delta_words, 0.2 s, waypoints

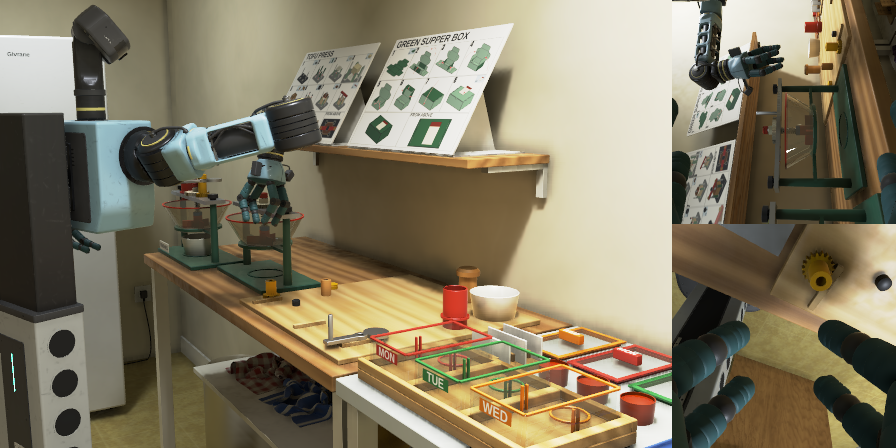R -175 255 1660, -16 97 -20, 84 2 -55, 37, tips 19 -26 131, 19 27 131, -19 26 131, -19 -26 131. L -636 293 1851, 88 -3 -48, 4 100 1, 112, tips 19 66 131, 19 -66 131, -19 -66 131, -19 66 131. Base. Camera 448, 0 16 99, 100 1 0

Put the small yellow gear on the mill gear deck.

R right 11 down 38 near 37 tipnear 3 cw 11 tipleft 1 open 1t500500500i500500500m500500500r500500500 L away 1 tipaway 0 B500500500
